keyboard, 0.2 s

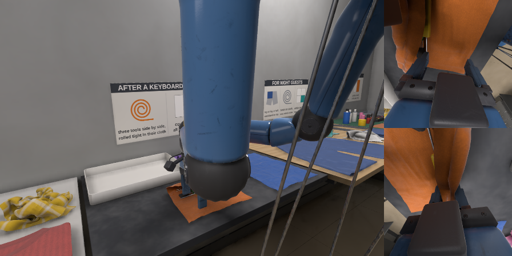R 63 372 724, 0 100 -1, -51 1 86, 33. L -6 351 608, 0 100 0, 51 0 -86, 90. Base. Camera 388, -1 20 98, 100 4 0

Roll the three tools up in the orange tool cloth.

R> x3 L> a2 r17 w2 z3
